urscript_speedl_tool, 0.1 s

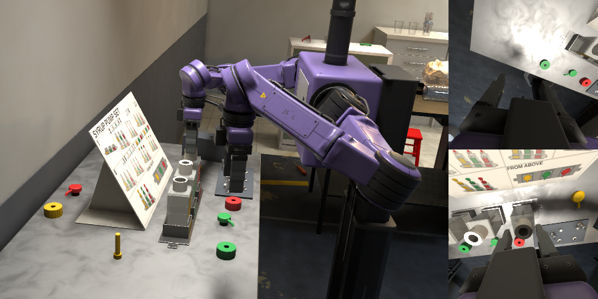R -55 535 1450, 0 100 0, 4 0 100, 52. L 54 443 1019, 0 100 0, -14 0 99, 74. Base. Camera 705, 3 35 94, 100 -8 0

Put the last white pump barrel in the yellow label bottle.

speedl(in_tool([-0.011, 0.009, -0.090, 0.00, 0.00, 0.00]), a=5) # right
rq_move(114) # right
speedl(in_tool([0.000, 0.000, 0.000, 0.00, 0.00, 0.00]), a=5) # left
rq_move(56) # left
set_base([0.000, 0.000, 0.00])
